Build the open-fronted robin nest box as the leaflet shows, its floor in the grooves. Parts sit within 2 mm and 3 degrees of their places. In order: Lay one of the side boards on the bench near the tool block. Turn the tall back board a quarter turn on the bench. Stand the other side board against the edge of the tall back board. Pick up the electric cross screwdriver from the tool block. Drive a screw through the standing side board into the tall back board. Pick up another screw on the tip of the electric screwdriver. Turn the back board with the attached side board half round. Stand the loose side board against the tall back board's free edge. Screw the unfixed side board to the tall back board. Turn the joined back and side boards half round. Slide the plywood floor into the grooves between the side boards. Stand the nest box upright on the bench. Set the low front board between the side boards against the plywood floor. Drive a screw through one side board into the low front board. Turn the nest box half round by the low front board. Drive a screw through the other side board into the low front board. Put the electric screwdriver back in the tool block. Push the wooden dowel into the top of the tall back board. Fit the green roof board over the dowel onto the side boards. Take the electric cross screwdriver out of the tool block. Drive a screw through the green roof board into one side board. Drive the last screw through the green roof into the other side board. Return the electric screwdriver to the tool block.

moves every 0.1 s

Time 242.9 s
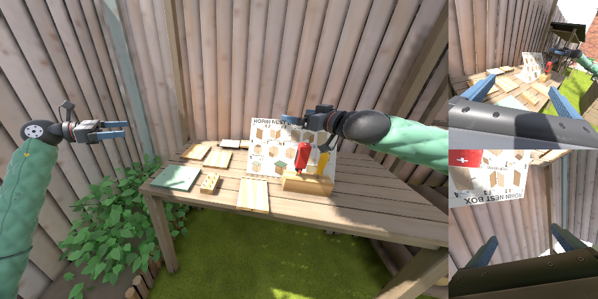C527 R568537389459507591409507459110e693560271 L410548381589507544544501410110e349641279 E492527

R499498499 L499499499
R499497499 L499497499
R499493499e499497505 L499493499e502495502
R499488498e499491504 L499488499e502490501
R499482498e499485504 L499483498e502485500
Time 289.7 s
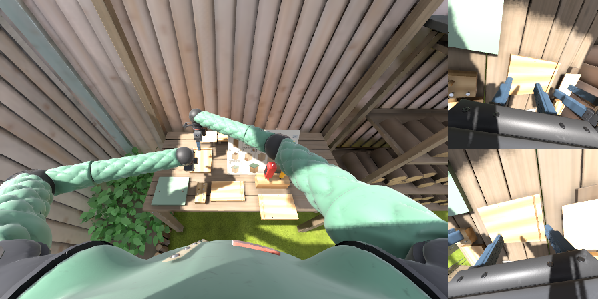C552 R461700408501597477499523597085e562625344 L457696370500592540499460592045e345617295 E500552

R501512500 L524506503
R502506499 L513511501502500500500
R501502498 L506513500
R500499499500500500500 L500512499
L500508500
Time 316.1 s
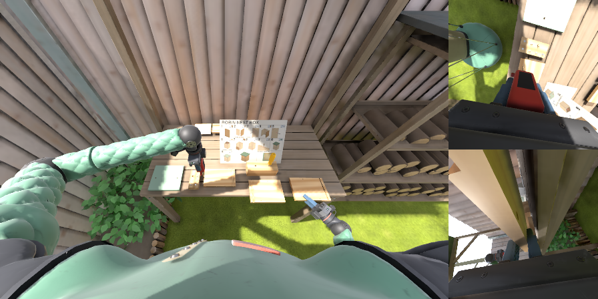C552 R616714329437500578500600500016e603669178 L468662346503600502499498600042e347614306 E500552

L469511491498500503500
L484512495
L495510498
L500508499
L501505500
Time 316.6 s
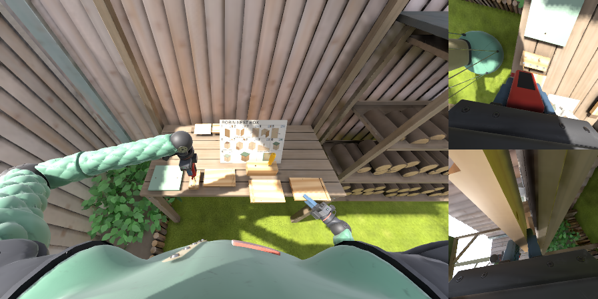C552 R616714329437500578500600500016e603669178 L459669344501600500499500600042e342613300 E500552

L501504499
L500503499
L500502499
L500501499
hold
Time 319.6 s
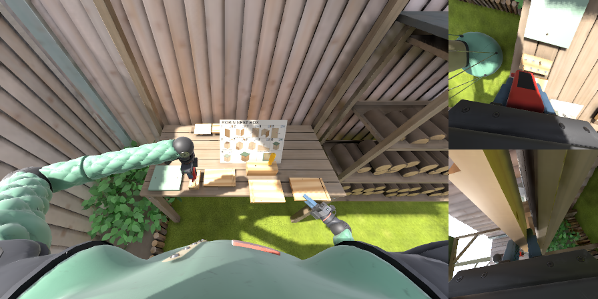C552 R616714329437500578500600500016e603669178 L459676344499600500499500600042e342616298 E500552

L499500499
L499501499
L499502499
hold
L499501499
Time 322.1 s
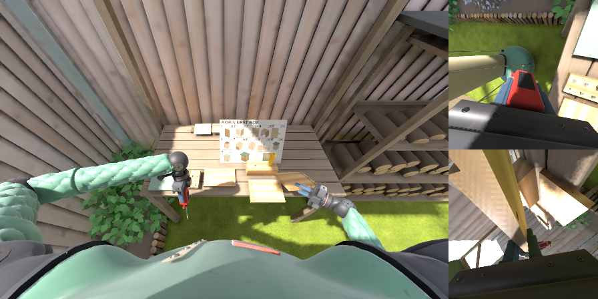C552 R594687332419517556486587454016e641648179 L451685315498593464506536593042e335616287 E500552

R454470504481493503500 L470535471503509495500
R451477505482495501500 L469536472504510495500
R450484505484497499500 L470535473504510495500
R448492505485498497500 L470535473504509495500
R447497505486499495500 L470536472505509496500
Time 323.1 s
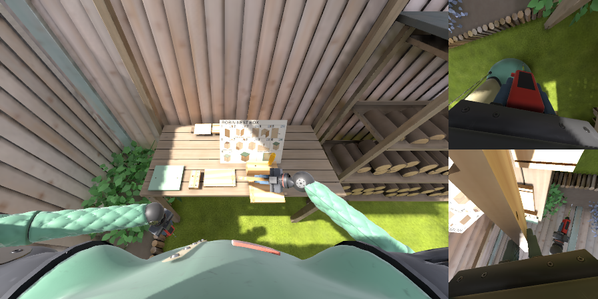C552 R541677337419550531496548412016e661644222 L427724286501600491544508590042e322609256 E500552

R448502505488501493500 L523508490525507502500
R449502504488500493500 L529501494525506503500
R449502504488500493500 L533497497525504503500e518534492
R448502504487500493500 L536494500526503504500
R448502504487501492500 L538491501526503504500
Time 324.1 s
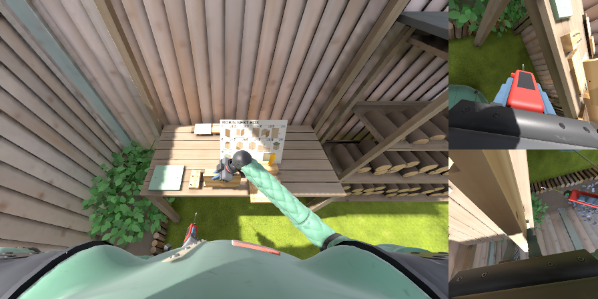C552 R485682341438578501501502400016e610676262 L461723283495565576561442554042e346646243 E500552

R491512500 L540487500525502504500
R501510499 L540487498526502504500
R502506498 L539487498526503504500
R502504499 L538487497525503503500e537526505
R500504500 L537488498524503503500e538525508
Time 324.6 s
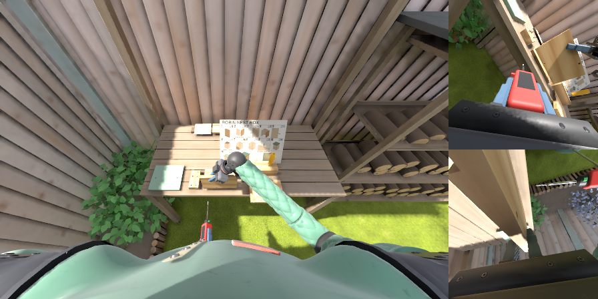C552 R482687342439579499502501400016e607677262 L481717283496524597568429521042e366663242 E500552

R500503500499500500500e501499503 L533491502522502503500e535521509
R501502500e502499503 L525495506517502503500e528515509
Re501499502 L515499509510501502500e517508509
L505503509e506503507
L501502508
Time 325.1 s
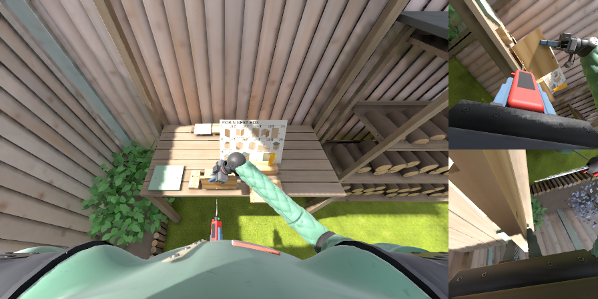C552 R482689342439579499502499400016e607676262 L492715286497499600571430501042e378670246 E500552

L499502506
L500501504
L500501504
L500500504
L500500503
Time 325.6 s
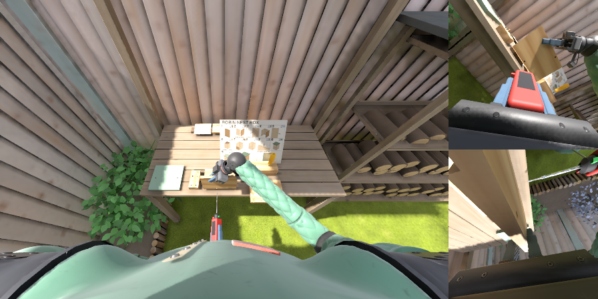C552 R482688342439579499502500400016e607676262 L492717289498500600571430501042e378670247 E500552

hold
hold
hold
hold
hold
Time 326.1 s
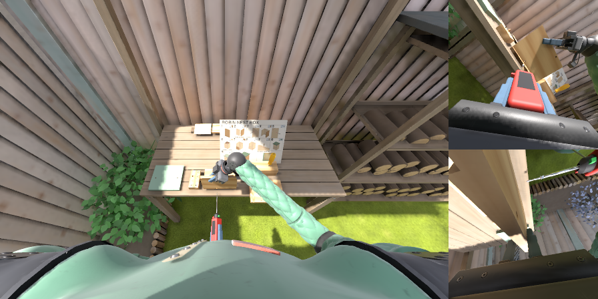C552 R482688342439579499502500400016e607676262 L492717290498500600571430501042e378670247 E500552

R501499499
R502499499
hold
hold
hold
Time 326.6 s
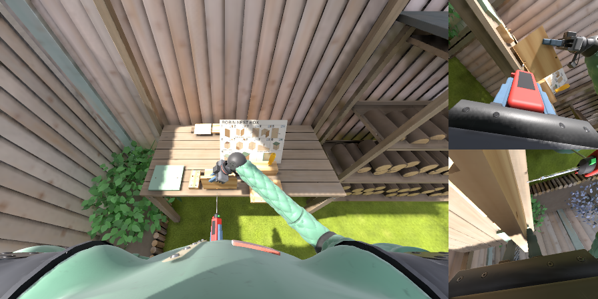C552 R482689342439579499502500400016e607676262 L492717290498500600571430501042e378670247 E500552

R500502498500500501500
R501507498
R502511498501500502500
R501512499501500502500
R501509500
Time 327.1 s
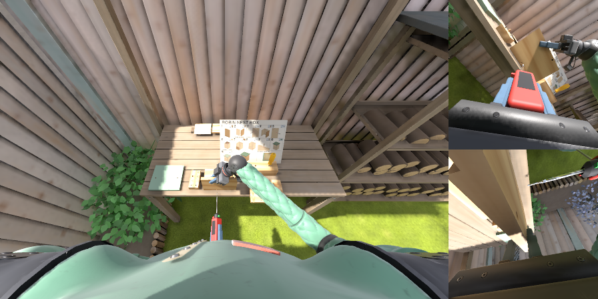C552 R482692341437578499502500400016e608677258 L492717290498500600571430501042e378670247 E500552

R501504502
R501503503
R500503504
hold
R500504501502500500529
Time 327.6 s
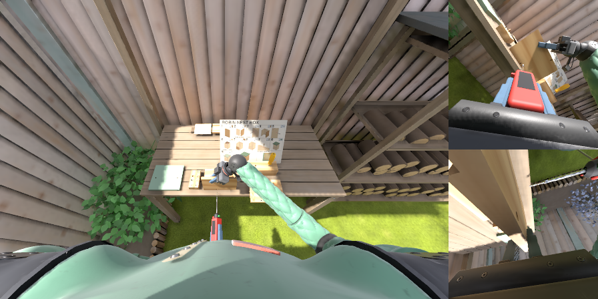C552 R482694343436577498502499400016e607677260 L492717290498500600571430501042e378670248 E500552

hold
hold
hold
hold
hold
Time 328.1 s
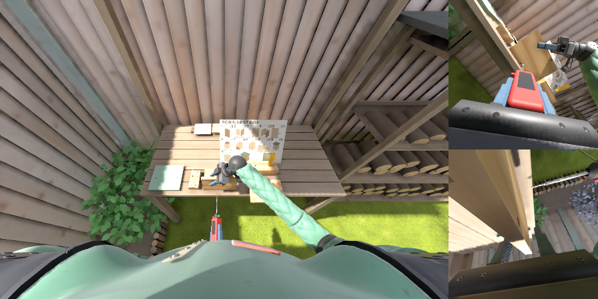C552 R482695343437577499501500400045e607677259 L492717290498500600571430502042e378670247 E500552

hold
hold
hold
R506491500
R512483500
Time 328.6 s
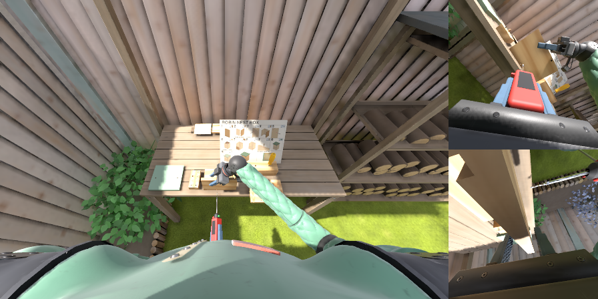C552 R483694343437577499501500400045e608677259 L492717290498500600571430501042e378670247 E500552

R518475501498500500500
R521474502493499500503e513491516
R515479506485499499500
R508486510478498498500
R503491512475497498500 L500499500
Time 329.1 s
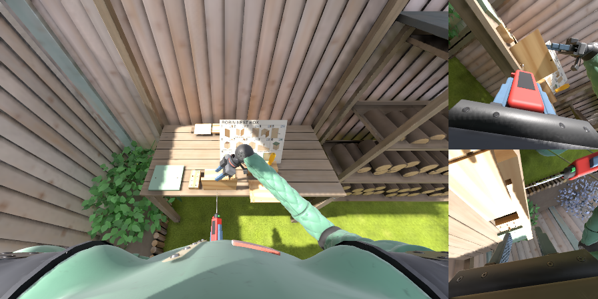C552 R490684346438576483503481402048e610674268 L491717290498500600571430501042e377670248 E500552

R502494515475497497500
R501506520479496493500
R500519528486494489500
R499533532499493486500
R497543533511493485500
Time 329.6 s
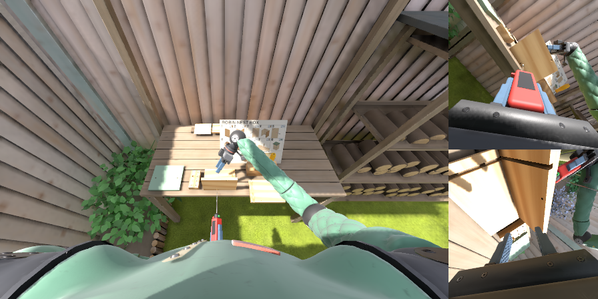C552 R491691358452576457505453412048e600669289 L492717289498500600571430502042e378670247 E500552

R498547531519493484500
R498545529520493485500
R498538521516495489500
R499531512510497494500
R501524504505498497500
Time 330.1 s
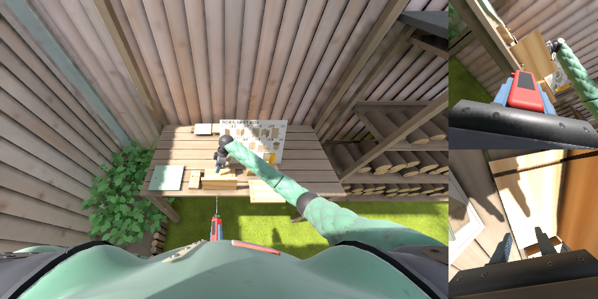C552 R490713371474593476507477403048e596666298 L492717289498500600571429501042e378670247 E500552

R501519500e498500501
R501511497
R501504496
hold
hold
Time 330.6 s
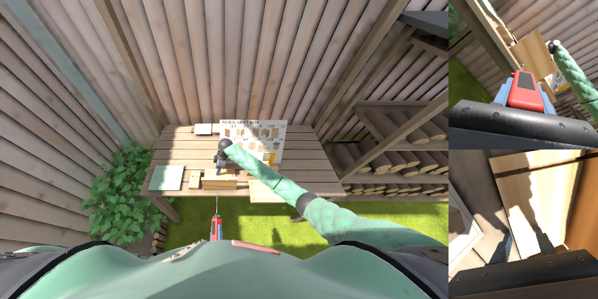C552 R489719370475594477508478403048e596666297 L492717289498500600571430501042e378670247 E500552

hold
L499500504
L498503509
L498504513
L498504512500501499500
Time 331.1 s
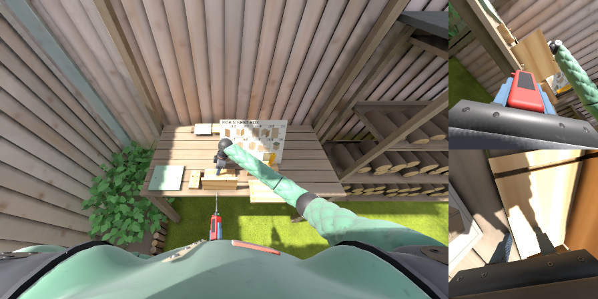C552 R490719370475594477507478403048e596666297 L491718292497500600571429501042e378670248 E500552

L499502510
L500500507
L501498505e501499508
L500498505
L500499506
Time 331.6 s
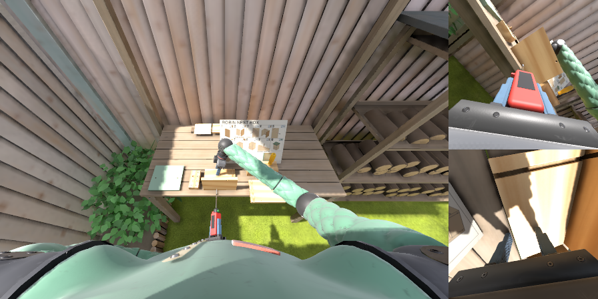C552 R490719370475594477507478403048e596666297 L490719297498500600570429501042e377669251 E500552

L501499506
L501498505
L501498505
L500498504
L501498503
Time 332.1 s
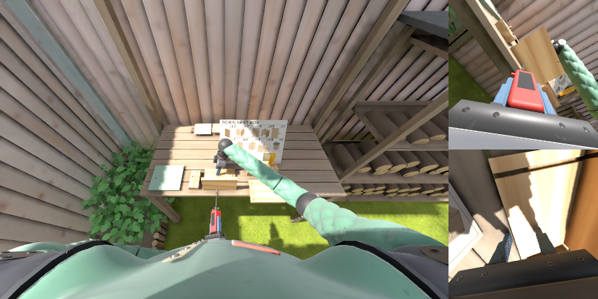C552 R490719370475594477508478403048e596666297 L490719300498500600570429501042e377669252 E500552

hold
hold
hold
R500500497 L500498501
R500500496 L500498503
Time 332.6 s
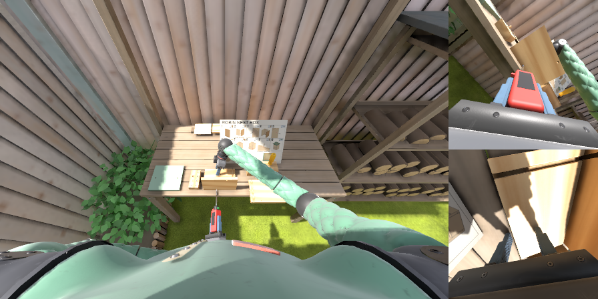C552 R489719370475594477507478403048e596666297 L490719301498500600570429501042e377669252 E500552

R501500495 L500498504
R501500495 L501498504
R501500494500500500500 L501498505
R500500493 L500498506
R500500491499500500497 L500498508
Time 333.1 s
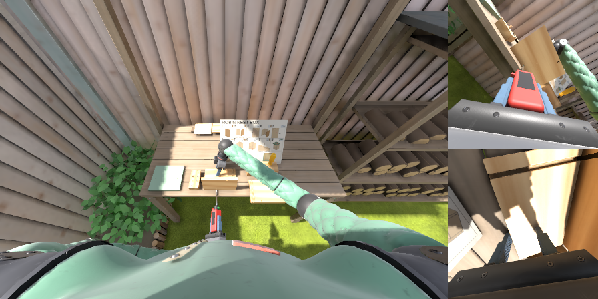C552 R490719369475594478507479402050e597666296 L490719301498500600570429501042e377669252 E500552

R500500490 L500498509
hold
hold
hold
R499501492498499500507
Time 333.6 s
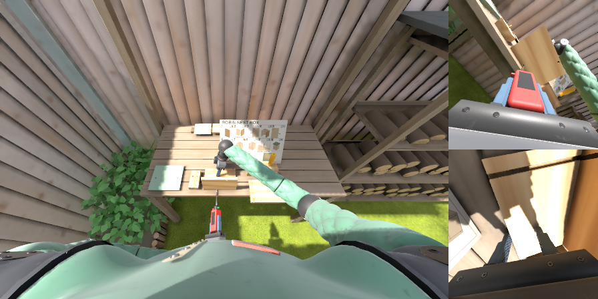C552 R490718369475595480506480402051e597667295 L490720301499500600570428501042e377669252 E500552

hold
R499500492
hold
hold
hold
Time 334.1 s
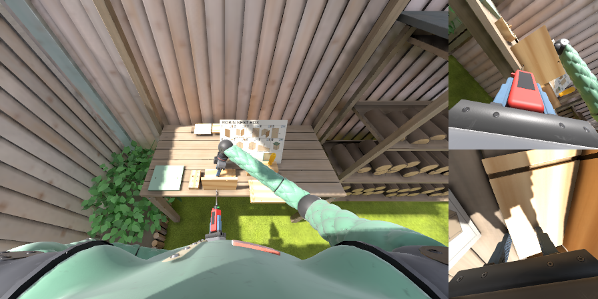C552 R490718369475595480506481402051e597667295 L490720301499500600570428501042e377669252 E500552

hold
hold
hold
hold
hold
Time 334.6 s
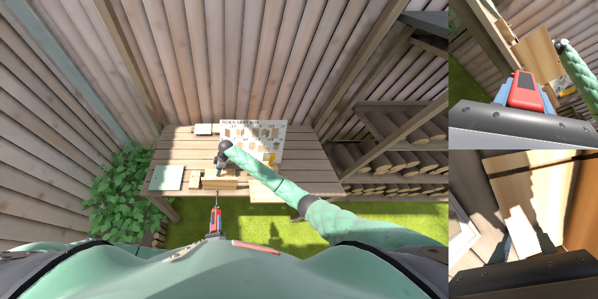C552 R490718368475595480506481402051e597667295 L490720301499500600570428501042e377669252 E500552

R499500493
hold
L500498509
L500498511
L500497513
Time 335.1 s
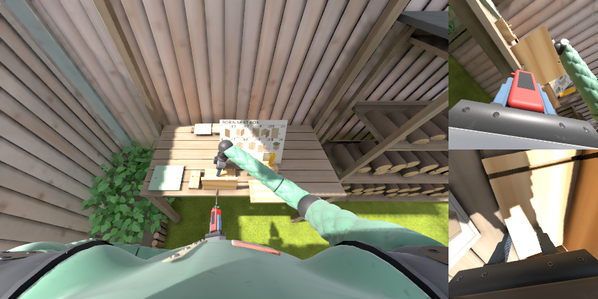C552 R490718369475595480506481402051e597667295 L490720302499500600570428501042e377669253 E500552

L500497513
hold
L500498512
L500498513
hold
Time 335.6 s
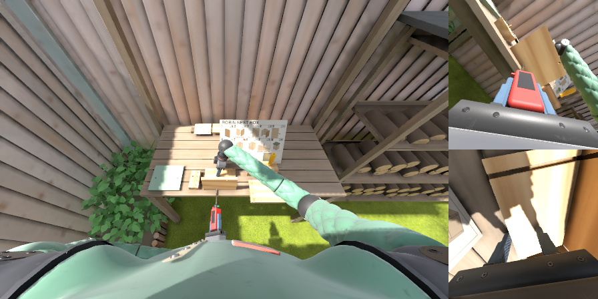C552 R490718369475595481506481402052e597667295 L490720303498500600570428501042e377669253 E500552

L500497513
L500497513
hold
L500498513
L500498513
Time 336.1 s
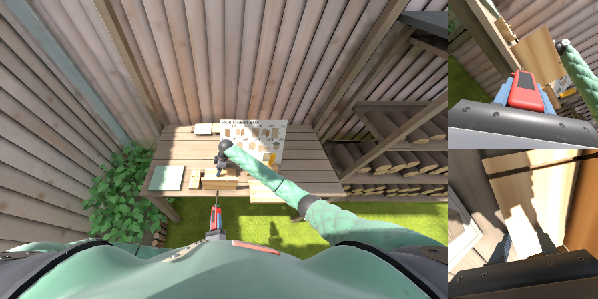C552 R490718369475595481505482402052e597667295 L490720304498500600569428501042e377668253 E500552

L500498513
L501497513
L501497513
L500498514
L500498513
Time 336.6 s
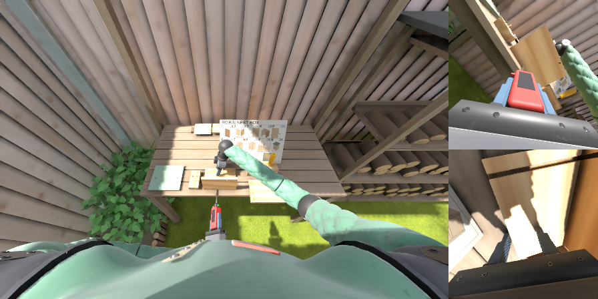C552 R490718370475595481505482402052e597667295 L490720304498500600569428501042e377669253 E500552

L500498513
L500497513
L500497514
hold
hold
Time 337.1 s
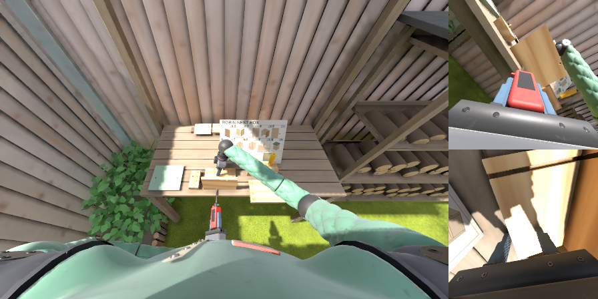C552 R490718370475595481505482402052e597667295 L490719305498500600569428501042e377668253 E500552

L500498513
L500498513
L500498514
hold
hold
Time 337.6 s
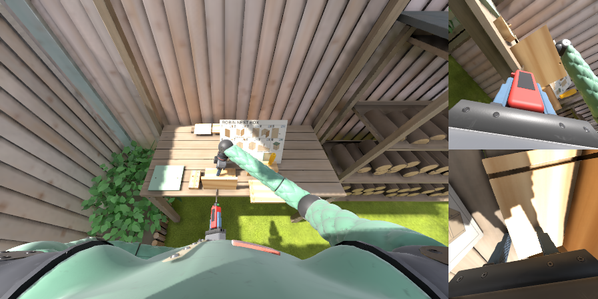C552 R490718370475595481505482402052e597666295 L490720305498500600569428501042e377668254 E500552

hold
L501497514
hold
hold
L500498513
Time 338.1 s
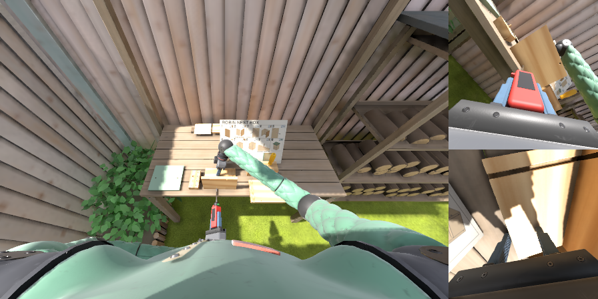C552 R490718370475595481505482402052e597666295 L490719306498500600569428502042e377668254 E500552

L500498514
hold
hold
R498502492 L500498510
R498502495 L500498507
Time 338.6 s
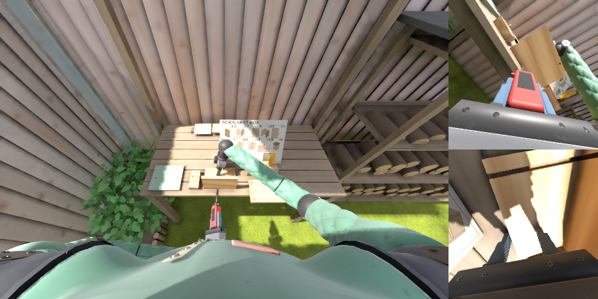C552 R490718370475595480506481402051e597666296 L490720306498500600568427501042e377668254 E500552

R498501498 L500498502
R499500499 L500498495
R499500499 L500498485
R500500499 L501499477
L501499473e502502491
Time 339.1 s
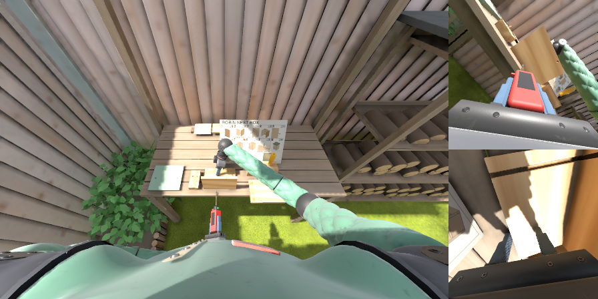C552 R490719370475594477507478403048e596666297 L490720299498500600570429501042e377669250 E500552

L501498476e502502494
L501498484
hold
hold
L500499500
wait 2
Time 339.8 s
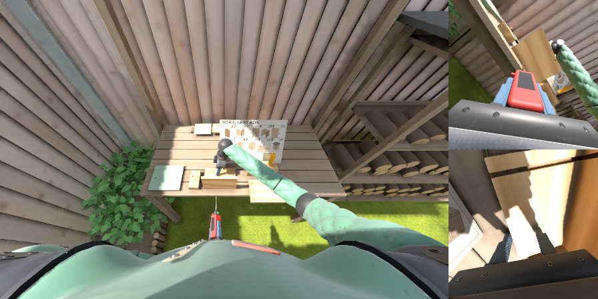C552 R490719370475594477507478403048e596666297 L490720294498500600570429501042e377669248 E500552

R500497501
R500492503
R500480503500498501500
R501470500501496501503
R502469496502488502500e507490513
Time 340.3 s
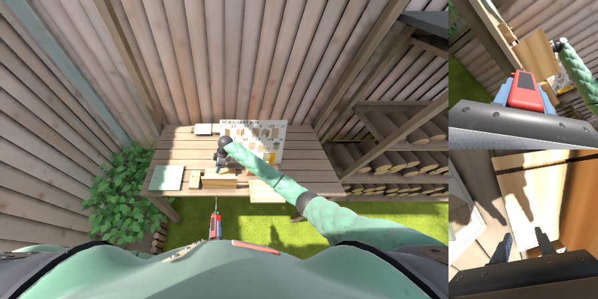C552 R489712371475594477510479403048e596665298 L490720294498500600570429501042e377669248 E500552

R502474491503480503500e509488515
R502480490503477504500e508488515
R502483489503475504500
R503485490503475504500
R502485489503475504500
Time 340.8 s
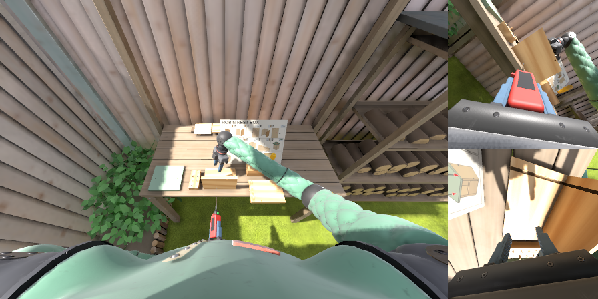C552 R490702366479594473549486414051e601659305 L490720294498500600570429501042e377669248 E500552

R502485489503475504500
R502484489503476504500
R502485489503476504500
R503485490503476504500
R502485490503475504500
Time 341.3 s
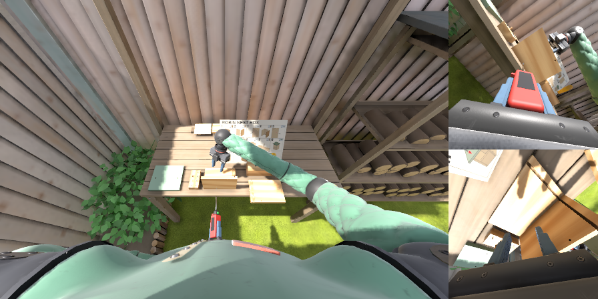C552 R491694361485595471582495443051e605654310 L490720294498500600570429501042e377669248 E500552

R502486490503475503500
R502487490503476503500e505486515
R503488490503476503500
R503488491503476503500
R502489490503475504500
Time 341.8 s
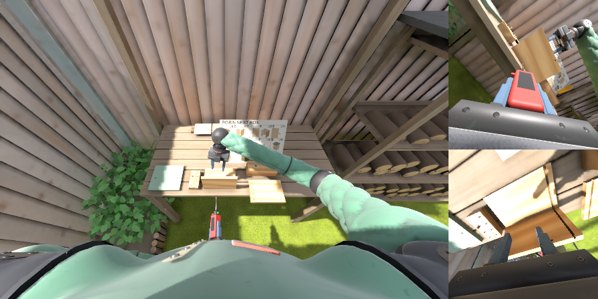C552 R492689357492596471598502480051e609647316 L490720294498500600570429501042e377669248 E500552

R502490491503475504500
R502490491504475503500
R503490492504475503500
R503492491504475503500
R503493492504476503500
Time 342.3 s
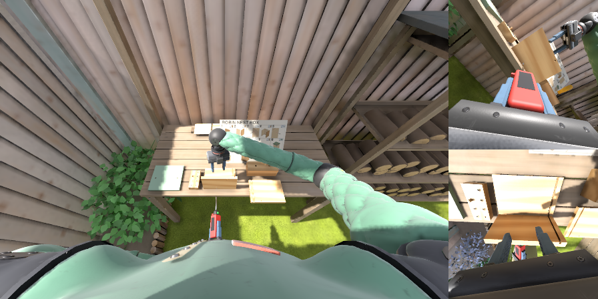C552 R493684353498597476596508526051e611642321 L490720294498500600570429501042e377669248 E500552

R502493492504476503500
R501493492504475503500
R501494492504475503500
R502495492504476503500
R502495492504476502500
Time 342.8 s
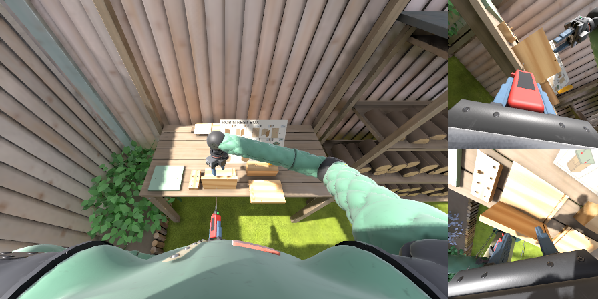C552 R494681349502599484572509569051e614636325 L490720294498500600570429501042e377669248 E500552

R502495492504475502500e505485510
R501495493504476503500
R501495493505476503500
R501495492505476503500
R501494492504476503500
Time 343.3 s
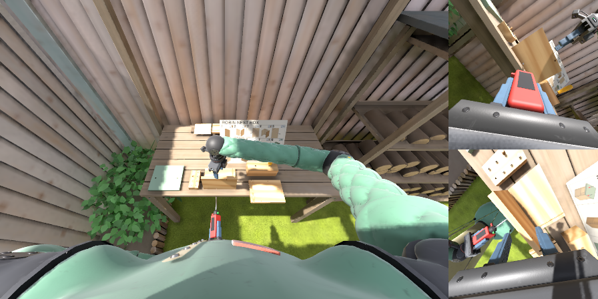C552 R494680345503600494534505594051e617629329 L490720294498500600570429501042e377669248 E500552

R501496492504476502500
R501500493504477502500
R501504494503481502500
R501508496502489502500
R500510498501496501500
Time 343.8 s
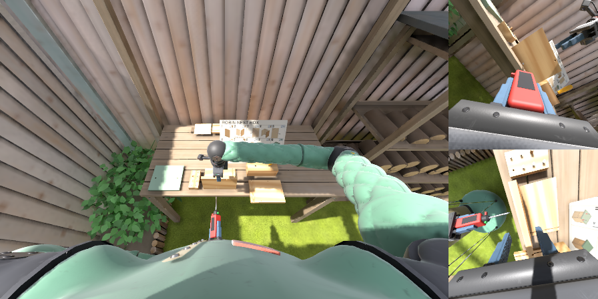C552 R495681343500600500499500600051e619626330 L490720294498500600570429501042e377669248 E500552

R500507498
R500502499
hold
hold
hold
R501503499500501500500 L498504495495500502500
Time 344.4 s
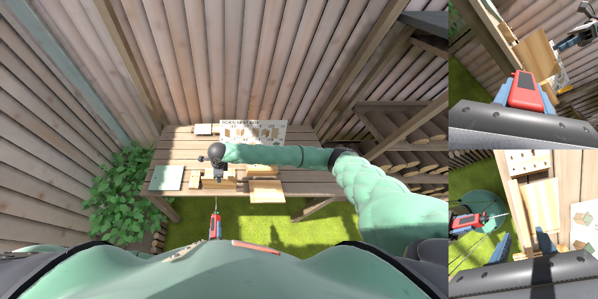C552 R495683342500600501498499600051e619627330 L490720294498500600570429501042e377669248 E500552

R501508500 L495510490488501504500
R500515500500501500500 L492516485482502506500
R500520500 L490519482478502507500e483491495
R500523500 L489521481477502508500
R500524500 L489520481476502508500
